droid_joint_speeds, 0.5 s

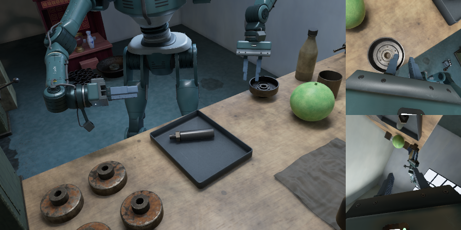R joints 69 10 -66 35 -34 85 -139, 561 24 1001, -30 95 -11, -68 -29 -68, 53. L joints 29 108 -56 135 -116 37 38, 344 382 913, 46 -8 -89, -17 -99 0, 28. Torso joints 396. Camera 1254 243 1445, -79 -13 -60, -10 99 -8

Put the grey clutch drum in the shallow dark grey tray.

[0.00, 0.00, 0.00, -0.01, 0.00, 0.00, 0.00, 0.52, -0.02, -0.09, -0.05, -0.05, -0.14, -0.01, 0.07, 0.74, 0.000]
